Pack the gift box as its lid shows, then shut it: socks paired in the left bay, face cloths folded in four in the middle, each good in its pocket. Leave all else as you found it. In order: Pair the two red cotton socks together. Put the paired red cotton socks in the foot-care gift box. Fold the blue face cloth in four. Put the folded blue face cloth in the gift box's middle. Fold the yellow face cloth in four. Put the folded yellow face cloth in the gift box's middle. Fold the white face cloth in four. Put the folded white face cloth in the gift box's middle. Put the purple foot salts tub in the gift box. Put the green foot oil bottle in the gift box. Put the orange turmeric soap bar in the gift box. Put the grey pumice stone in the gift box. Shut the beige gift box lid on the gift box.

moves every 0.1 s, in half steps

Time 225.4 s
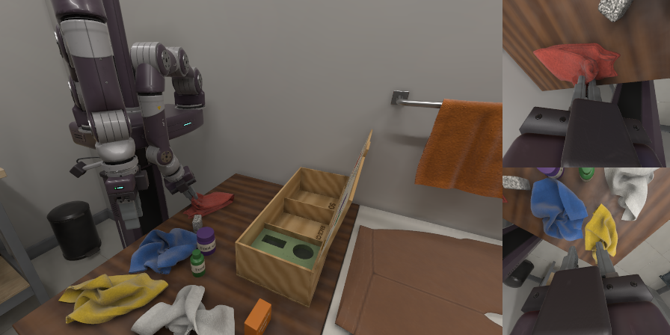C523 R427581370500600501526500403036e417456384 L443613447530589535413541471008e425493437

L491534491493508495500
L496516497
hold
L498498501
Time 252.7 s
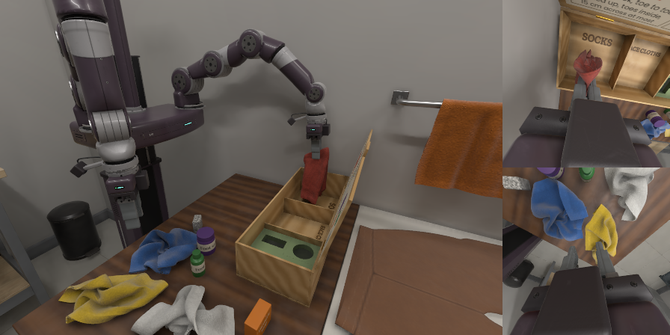C523 R427581370500600500526500403036e417456383 L558577460510599496455501411008e499480484

L505504509510498497500
L507506510513498495500
L508508511518498495500
L507510510518498495500
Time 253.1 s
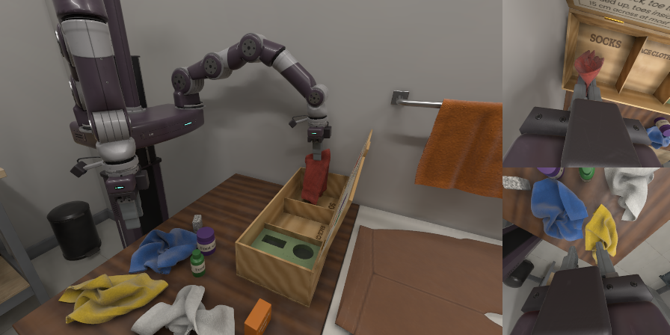C523 R427581370500600500526500403036e417456383 L560579461512599507456512411008e500483482

L506510511517498493500
L504512507515498494500
L500516500511498499500
L495524494505500502500
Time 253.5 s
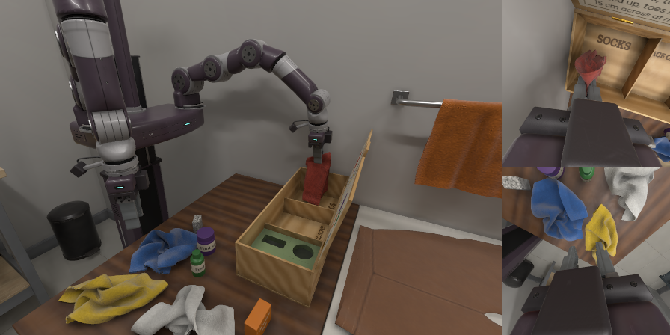C523 R427581370500600500526500403036e417456383 L561582462514598516457521412008e500487479

L492530489502500504500
L487530484502500504500
L486528482
L485524481498500501500
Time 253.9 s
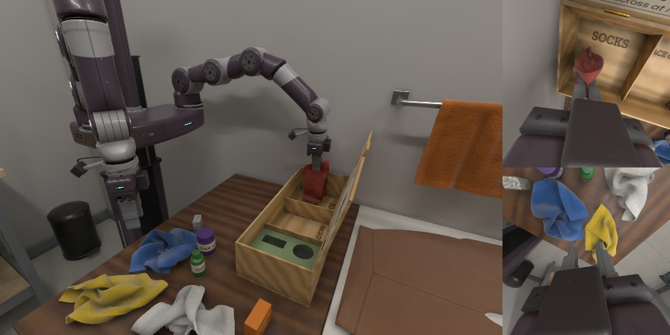C523 R427581370500600500526500403036e417456383 L559589458512598518457521412008e500493476

L485524481496500502500
L487524480
L487524480499500503500
L487524480499500503500
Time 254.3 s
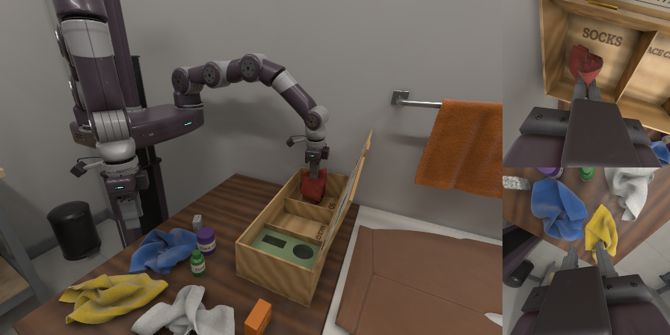C523 R427581370500600500526500403036e417456383 L556594454510598516456519412008e500498473

L484522479496500502500
L484522479493500504500
L483520477491500505500
L483522477491500505500
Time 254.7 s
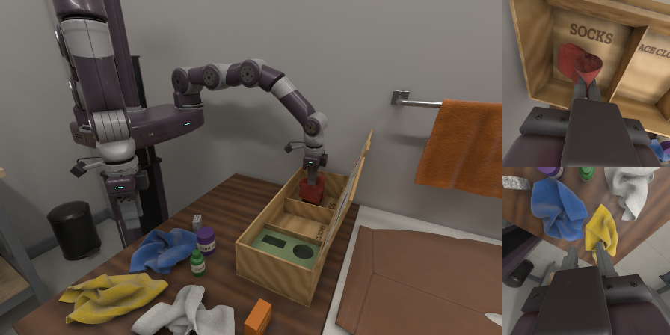C523 R427581370500600500526500403036e417456383 L553599449507599512456514411008e500502472

L483522475492500506500
L484520474492500506500
L486518478491500505500
L488512486493500504500
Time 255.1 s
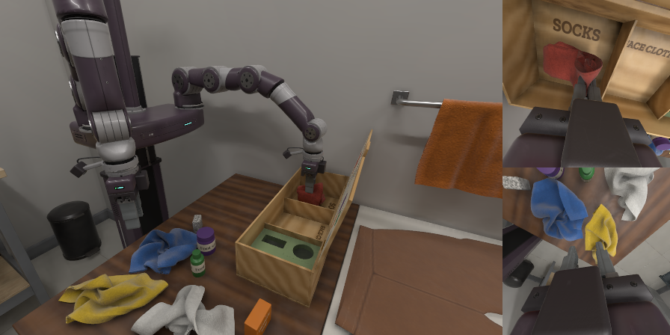C523 R427581370500600500526500403036e417456383 L550604443503600506455507411008e499507470

L493506495
hold
hold
hold
L499498503498500501500
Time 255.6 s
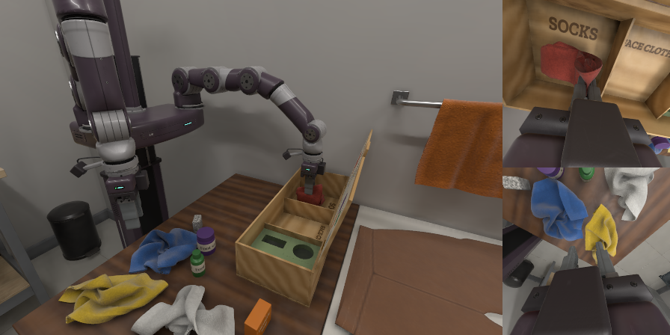C523 R427581370500600500526500403036e417456383 L550604443502600506455506411008e499508470

L502500508
L505502513
L507502521497500499500
L509504525496500500500
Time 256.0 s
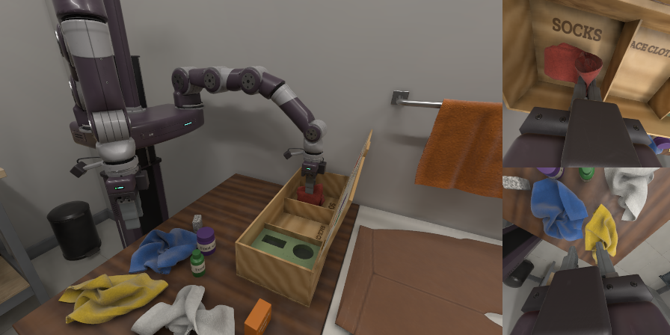C523 R427581370500600500526500403036e417456383 L551605446502600504455504411008e500508472

L511504526
L511508526498500501500
L511508526498500501500
L511510526498500501500
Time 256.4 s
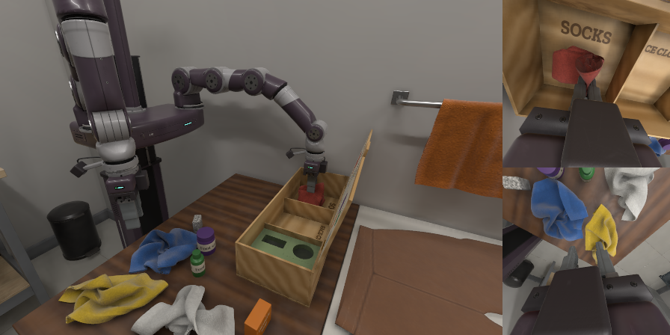C523 R427581370500600500526500403036e417456383 L554607451501600502455503411008e502509475

L511510526498500501500
L510512524
L512512523
L511514521
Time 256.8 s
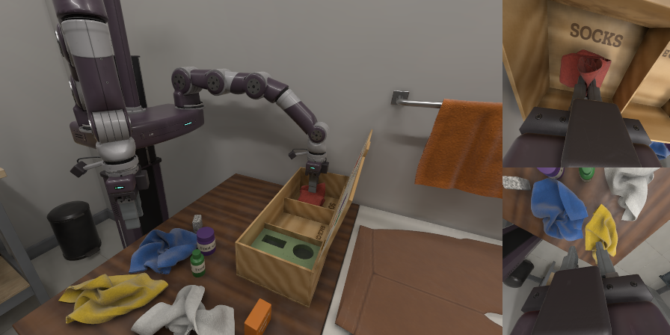C523 R427581370500600500526500403036e417456383 L557610455501600502455502411008e504513478

L510516519
L508518520
L508520520
L508518519
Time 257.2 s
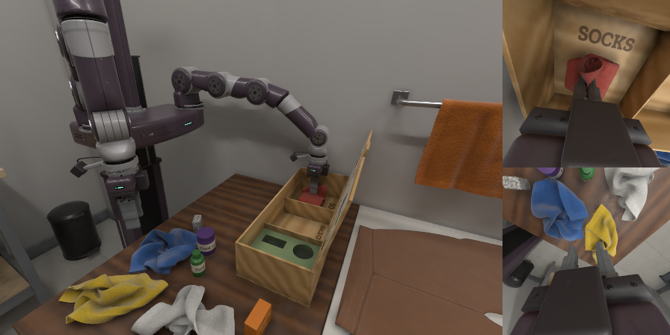C523 R427581370500600500526500403036e417456383 L559614459501600502455502411008e505518481

L506514515
L504510512
hold
hold
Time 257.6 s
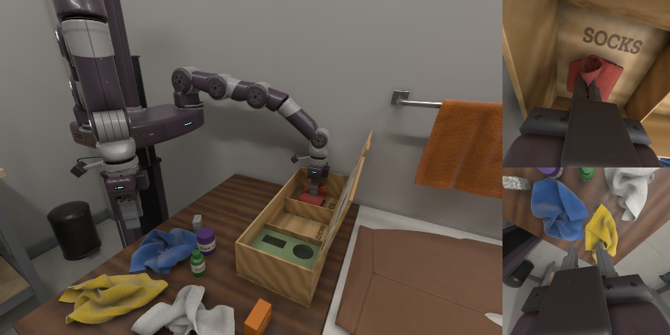C523 R427581370500600500526500403036e417456383 L560616461501600502455502411008e505522482

hold
hold
L499498503498500501500
L496498502
hold
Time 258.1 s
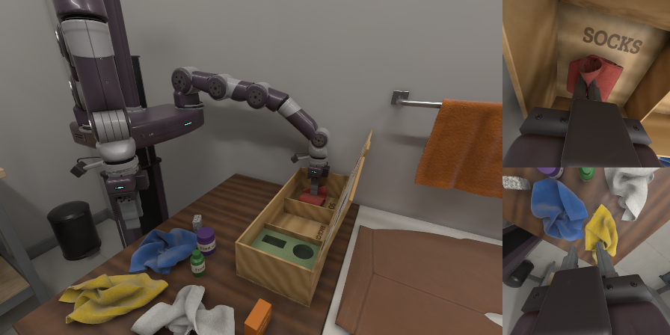C523 R427581370500600500526500403036e417456383 L560616461500600501455501411008e505522483

hold
hold
L501498506504500498500
L504500512507500496500
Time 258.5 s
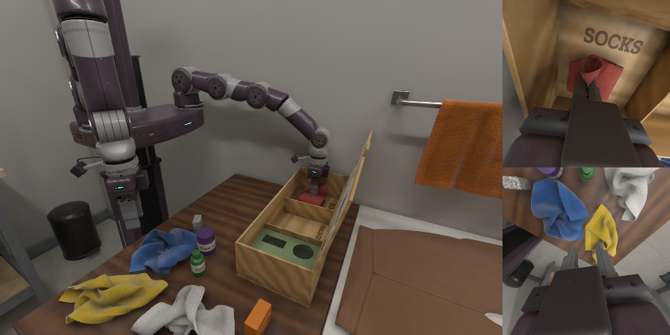C523 R427581370500600500526500403036e417456383 L560616461501600503455503411008e505522482

L504500512507500496500
L504500512507500496500
L502498508
hold
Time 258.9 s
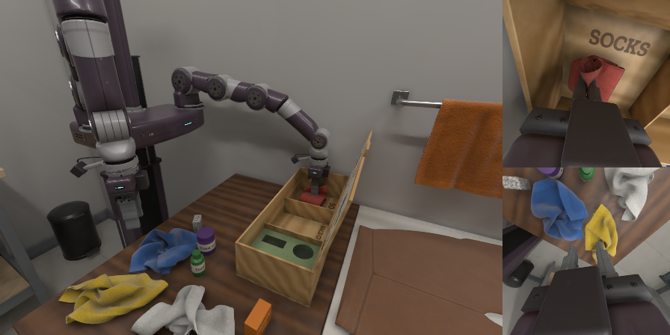C523 R427581370500600500526500403036e417456383 L561617463503600506455507411008e505523482

hold
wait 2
L497500504499500498508
L498500505499498498516
L499496507
